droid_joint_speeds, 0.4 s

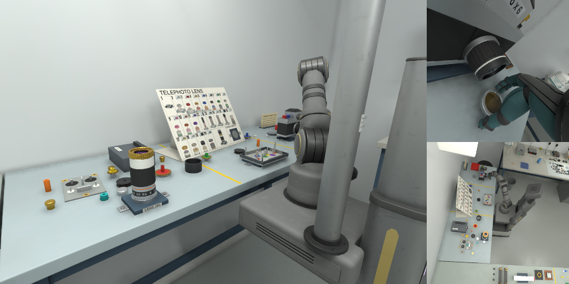R joints 47 33 -21 91 15 22 -3, 309 -493 15, 0 0 -100, 34 -94 0, 68, tips 13 -1 105, 20 79 105, 5 80 105. Torso joints 461. Base. Camera -224 624 314, 73 -63 -27, -65 -76 2

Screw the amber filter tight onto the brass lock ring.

[0.00, 0.00, 0.00, 0.00, 0.00, 0.00, 0.00, 0.35, 0.000, 0.013, 0.000, 0.000, -0.020, 0.000, 0.000, -0.016, 0.000, 0.000, 0.000, 0.000, 0.000]
